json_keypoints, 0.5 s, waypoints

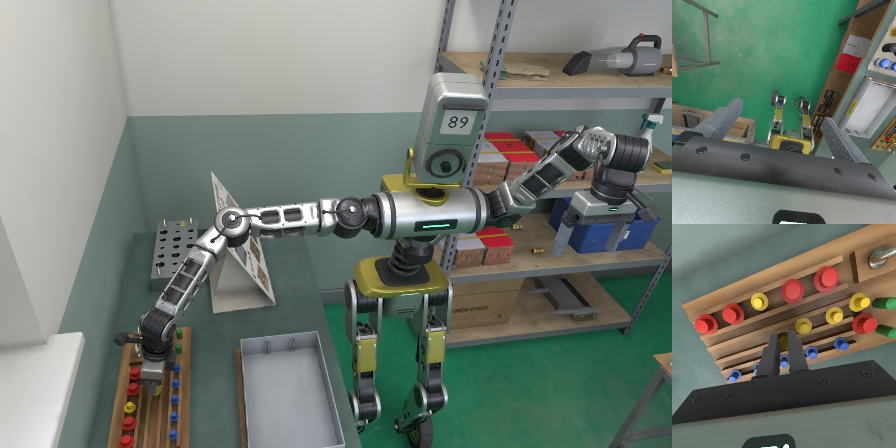R 251 -731 68, -2 -18 -98, -99 11 0, 12. L 438 160 545, 0 0 -100, 0 -100 0, 110. Base. Camera 1115 -535 1109, -80 21 -56, 21 98 7
{"right": {"points": [253.4, -710.2, 185.8, 267.0, -733.3, 67.8, 235.0, -729.7, 67.8]}, "left": {"points": [437.7, 160.4, 665.4, 437.5, 95.5, 545.4, 437.6, 225.5, 545.5]}, "base": [0.0, 0.0, 0.000]}

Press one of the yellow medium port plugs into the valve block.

{"right": {"points": [130.4, -693.9, 227.6, 126.6, -716.2, 109.3, 110.6, -704.1, 109.3]}, "left": {"points": [437.2, 160.3, 665.6, 437.2, 95.4, 545.6, 437.2, 225.4, 545.6]}, "base": [-0.1, 0.0, 0.000]}
